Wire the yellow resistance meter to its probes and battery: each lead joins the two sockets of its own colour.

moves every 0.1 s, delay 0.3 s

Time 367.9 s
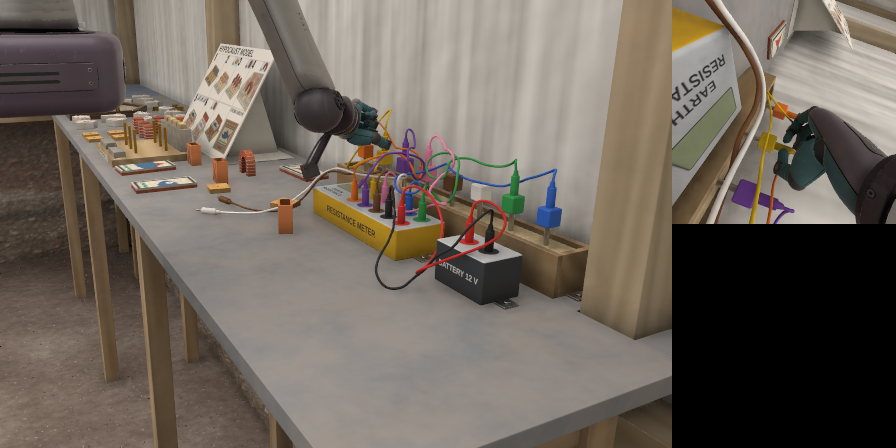C518 R521563550582541539458497591007t518531607i518563608m507544570r490540564l478539556e457458506

R461471487489514531500i500499500
R460477488491516532500l500500502
R458483487492517533500
R456487487493517533500
R453491486495516534500l501500501
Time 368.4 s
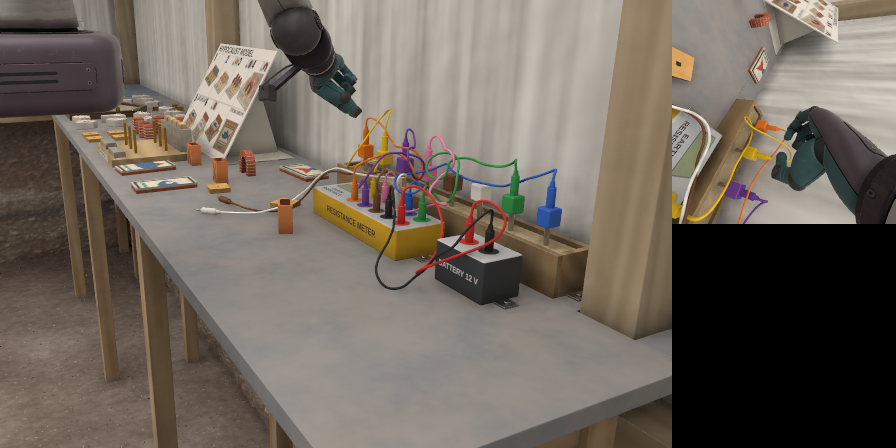C518 R504548544560578517474498597010t518529607i518565608m507544574r490540566l478539559e448429492

R450494485496516534500
R448497485498515534500e539493446
R447500485499515534500e547503445
R445509485501514535500e549514455
R444519485502513534500
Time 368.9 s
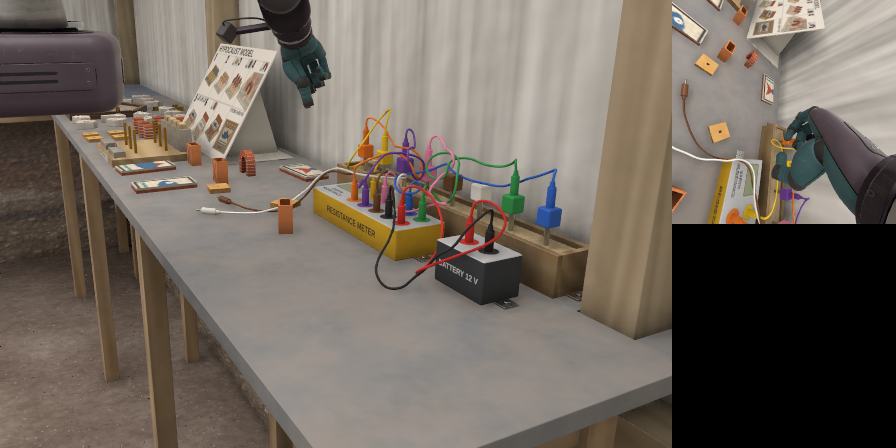C518 R484547538523597502496499600010t518529607i518565608m507544574r490540566l479539560e456419473

R447536486503512531500
R452550487503510526500
R460562488503508521500
R468568490503507518500
R475569491503507516500
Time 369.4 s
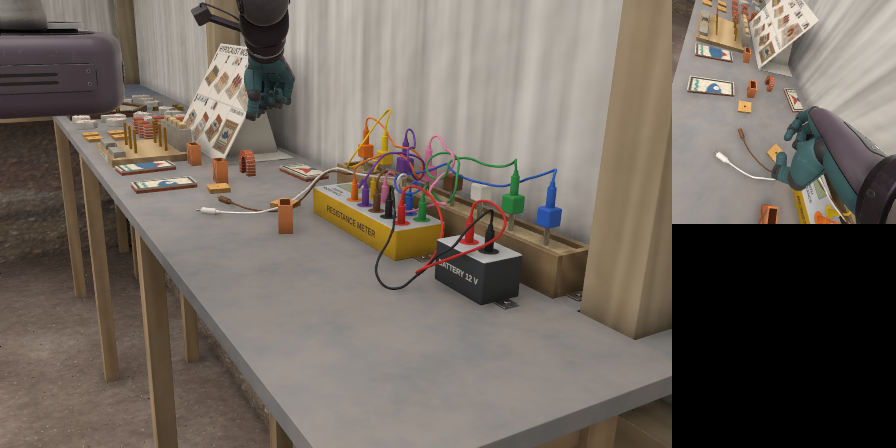C518 R461557533478598504514499599010t518529607i518565608m507544574r490540566l479539560e472427466

R479567492503507515500
R484557493503506513500
R488545494503505510500
R493527496502503506500
R496513497501502503500
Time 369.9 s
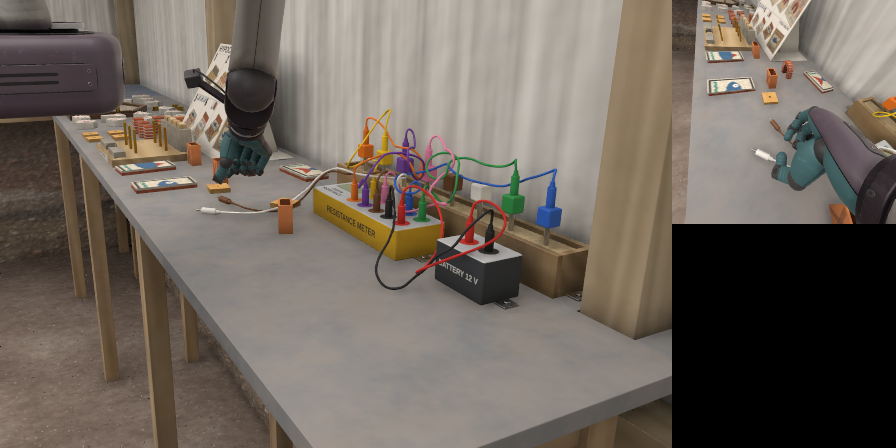C518 R449584530457589510524500597010t518529607i518565608m507544574r490540566l479539560e485455476

hold
hold
R500499499
hold
R497501501
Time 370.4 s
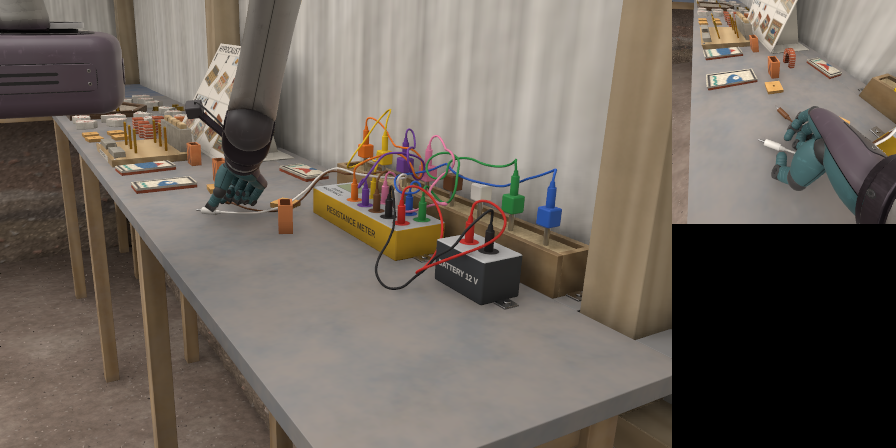C518 R447591529452587513527500596010t518529607i518565608m507544574r490540566l479539560e489464476

R491506504500501500500
R487511506501502500500
R488515505
R492514503
R497509501500501500500
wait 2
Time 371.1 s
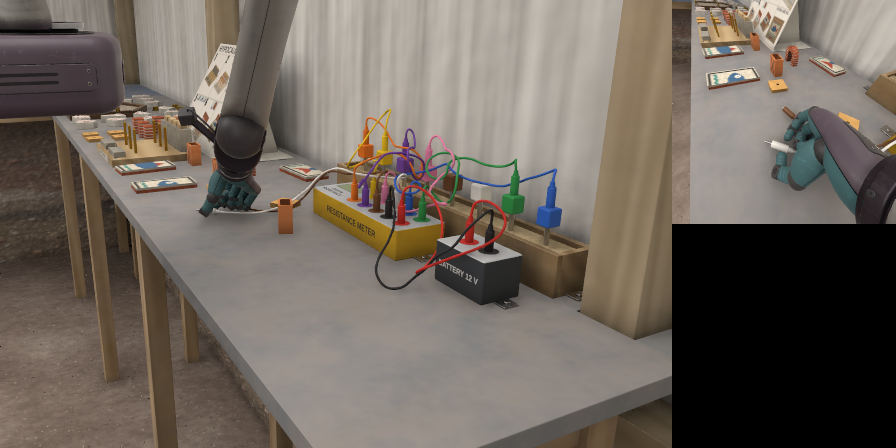C518 R444595531452587514528500596010t518529607i518565608m507544574r490540566l479539560e487469481

hold
Rt499505500i500495500
hold
hold
Ri500496500
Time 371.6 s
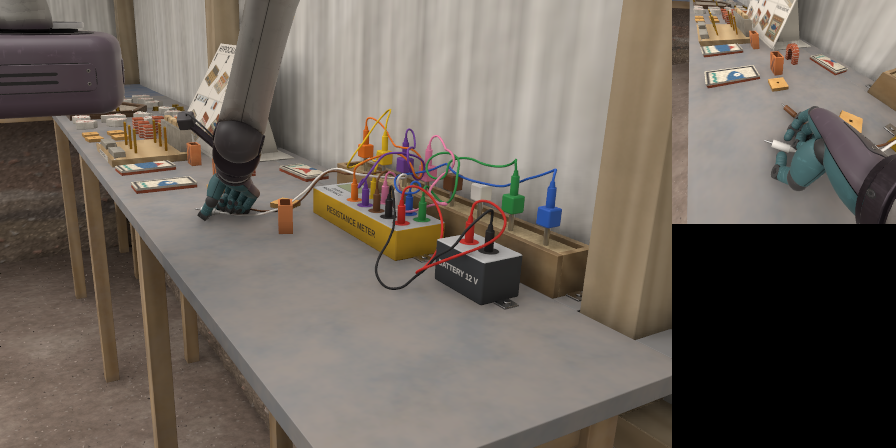C518 R444596532452587515529500596007t518531606i518562607m507544574r490540566l479539560e487470481

Rt499502500i500496500
Rt499498501i500496501
Rt500502499i501497499
Rt501511495i502490495m500500498r500500497l500500498
Rt502519489i504484489m500500497
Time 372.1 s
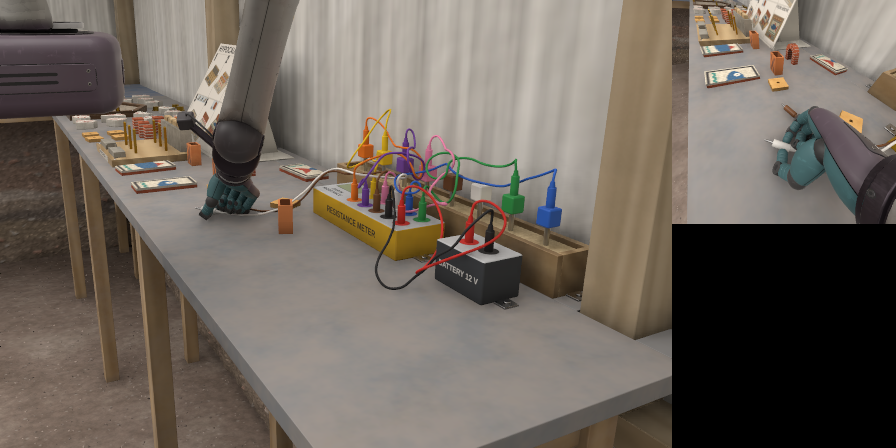C518 R444596532452587515529500596002t518533606i518557608m507544574r490540566l479539560e487470481

Rt502521488i504482488m500500497l500500497
R499497498m500500497r500500497
R499490498500500499500m500500497l501501498
R499481498499500497500i504482488m500500497r499500497l501501498
R499473499498500493500t501516491i503485491m500500497r499500497l501501498
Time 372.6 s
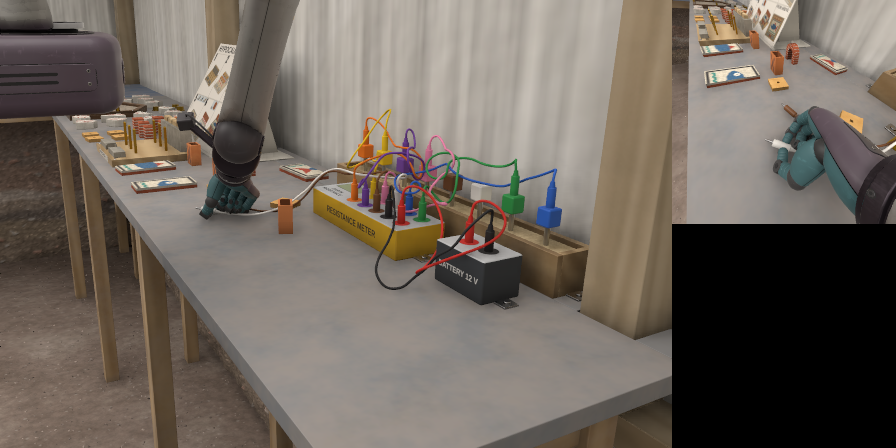C518 R444596532452587514529500596000t519536605i519556607m507544570r491540562l479539556e487470481

R499475499497500492500t500511494i502489494m500500497l500500498
R499484499498500494500t500508496i501491496m500500497r500501497l500500498
Ri501491495m500500497l500500498
Rr500501498l500501498
Rt501509495m500501498r500501498
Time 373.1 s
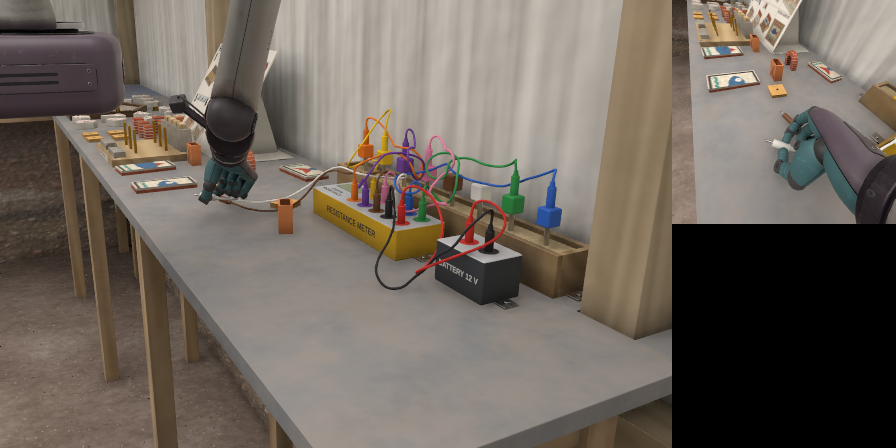C518 R443588531459590512529500596000t518535606i519556608m507544565r490541558l479540553e481459484

hold
R500497499500500499500
R504487497499498495500r500502499l500501499
R509474495498497491500
R517458493497495486500
R525446492496493481500
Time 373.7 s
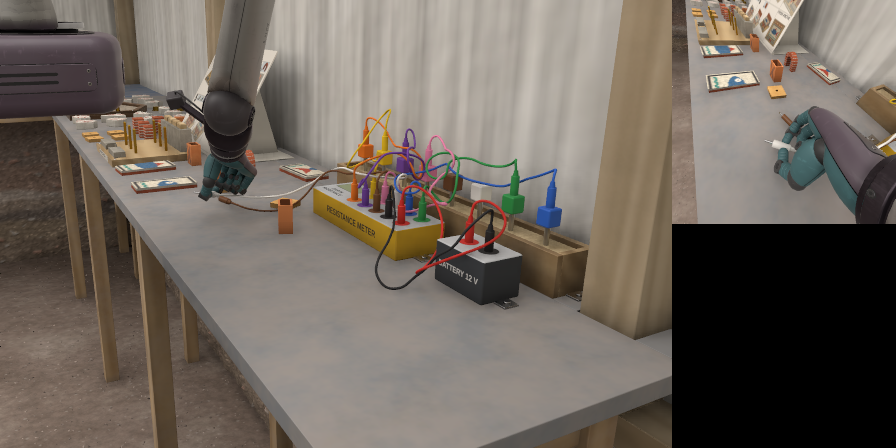C518 R444587531460591512529500596000t518535606i519556607m507545563r490542556l478541551e480457485

R533439491496492479500t501511494i502489494
R540437491496492478500t502513493i503487493
R544437491496492479500i503488493
R547438491497493479500t502511494i502490494
R549439490497493479500t501509495i502492495e468455456
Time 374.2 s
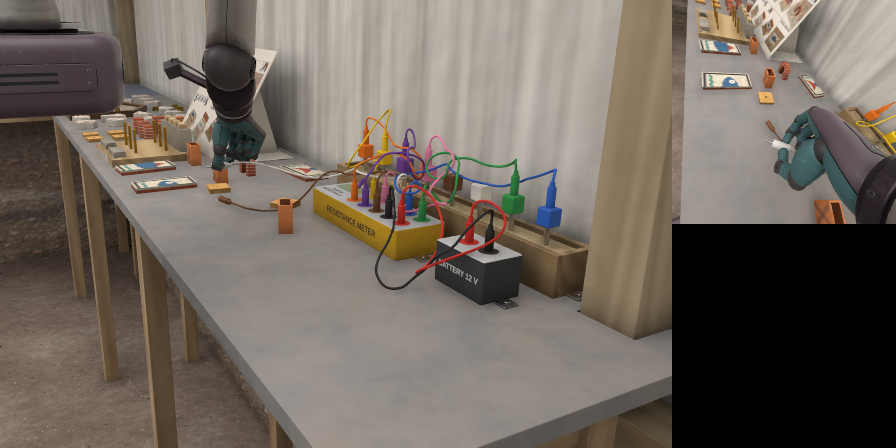C518 R456566528484599505519498598000t518535606i519556607m507545563r490543555l478542551e466431479

R549441489498493479500e471463457
R553446487498492478500e477471460
R558454484499492477500e482480467
R564467478500492477500e489488479
R567478474500492476500e495496491
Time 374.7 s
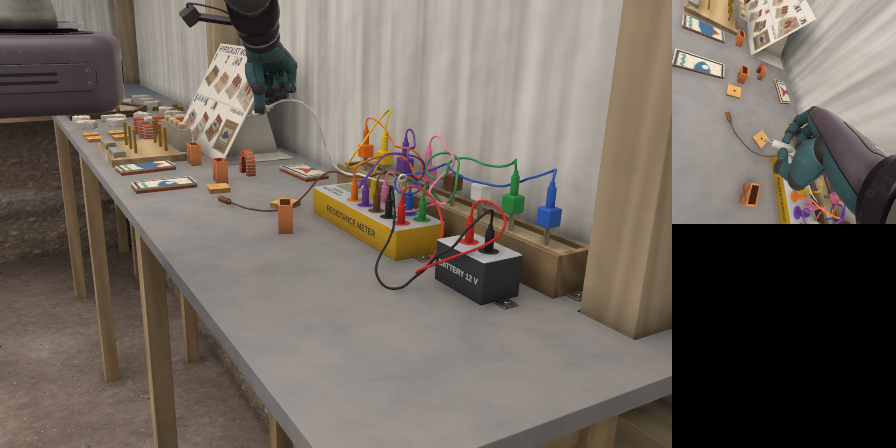C518 R477542525514599501508498600000t518535606i519556607m507545563r490543555l478542551e453412461

R568488471501492476500
R569494470501492476500
R569498468502492476500
R570499467502493476500
R570501466503493477500
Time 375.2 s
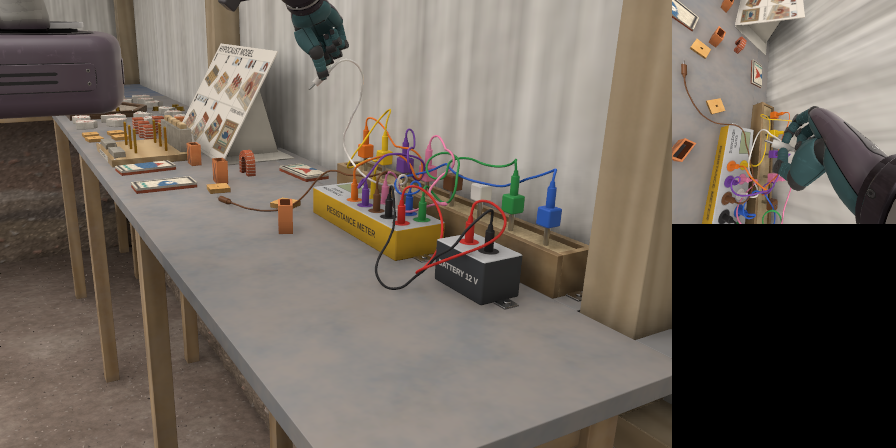C518 R506532516545589505495496600000t518535606i520556607m507545563r490543555l478542551e452410456

R569503466504492477500
R567509464505492477500
R565514463505492477500t502510495i501491495
R561523462505492478500
R556532463505492479500
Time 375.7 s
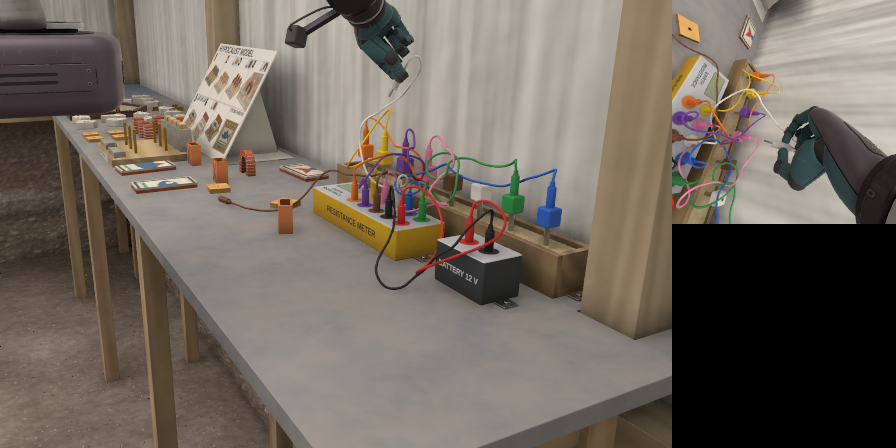C518 R533532505568572514484495599000t518535606i520556607m507545563r490543555l478542551e466419457

R542545470505494482500t501512494i501490494
R527554479505496485500t501509495i501492495
R511553490504498489500t501512494i502490494
R502544496503499492500t501509496i502492496
R498527499
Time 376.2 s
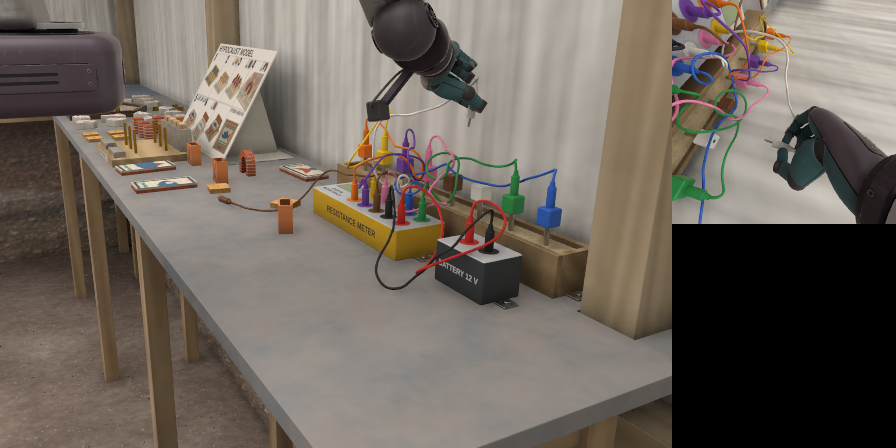C518 R558546491584546528472494596000t518535606i519556607m507545563r490543555l478542551e487441453

R498513500t500510495i502491495
hold
hold
hold
hold
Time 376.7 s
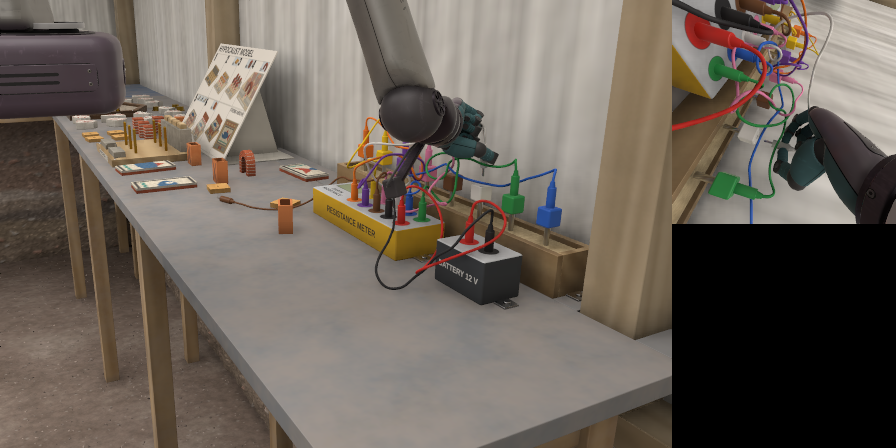C518 R559557490587539529470494595000t518535606i520556608m507545563r490543555l478542551e494453453

hold
hold
hold
R498500500
hold
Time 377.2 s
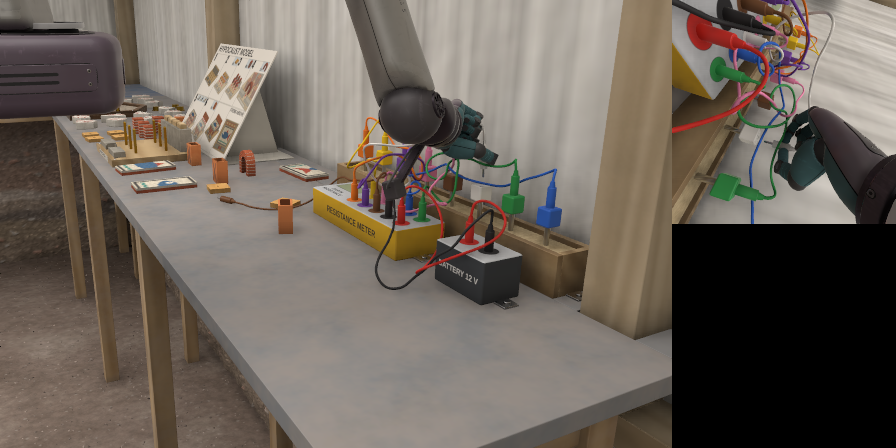C518 R559557490587539529470494595000t518535606i520556608m507545563r490543555l478542551e494453453

hold
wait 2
R500502499501501501500
R501504499503501502500
R501505499
R500505500502500502500
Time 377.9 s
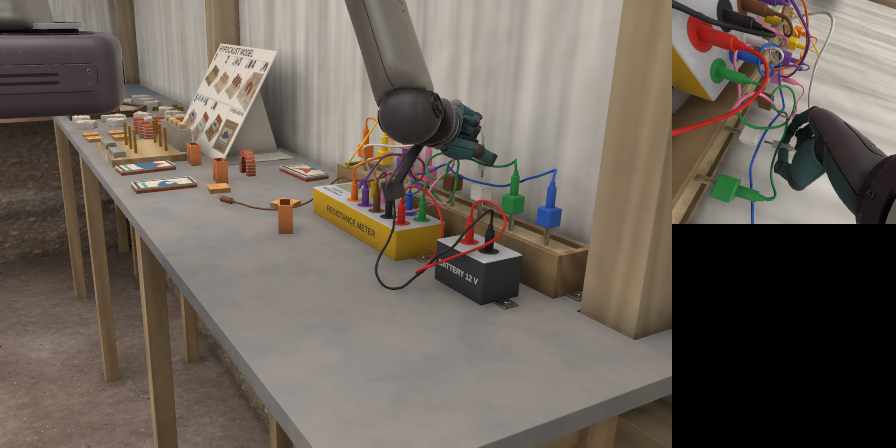C518 R559558490587540529471493595000t518535606i520556608m507545563r490543555l478542551e494453453

R500506500
R499509500
hold
hold
Rt502512494i502488494
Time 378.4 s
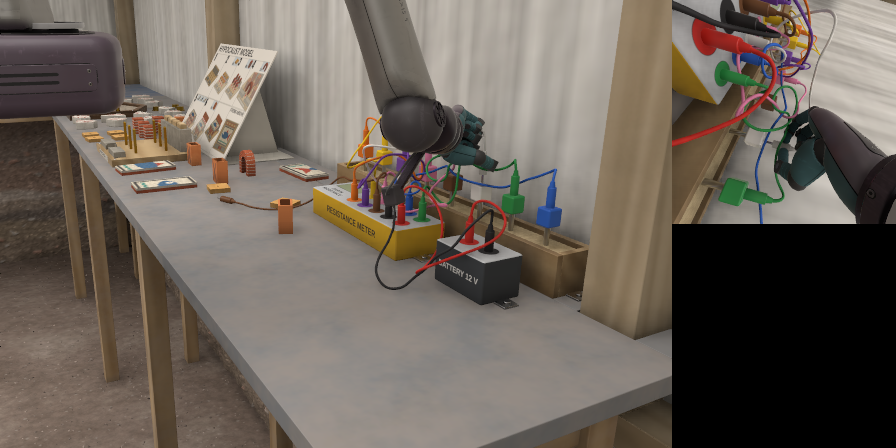C518 R559561490586541530471491595000t517535606i520556607m507545563r490543555l478542551e495456452

Rt502514492i502487492
R499501499t502516491i503485491
Rt503518489i504483489
R499503499t504523485i505479485
R500507498
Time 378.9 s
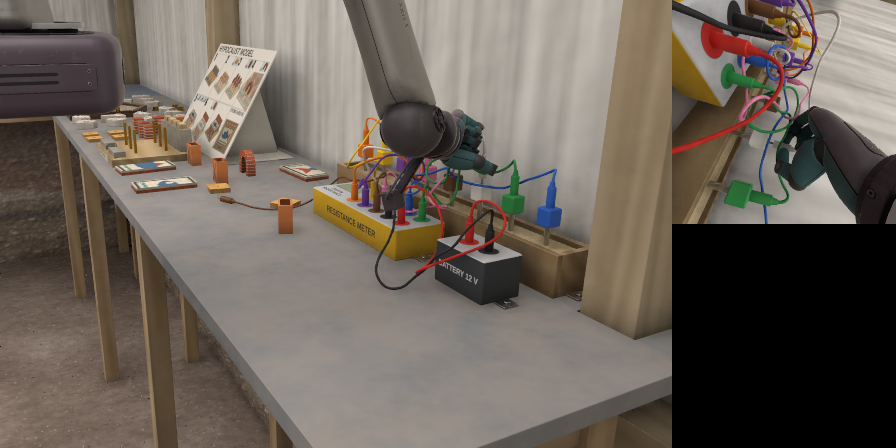C518 R559562490586541530471490595000t517536606i519556608m507545563r490543555l478542551e495457452

R500511497i505479484
R500513496t504523484i505478484
R499514496
R499515495
R499513495
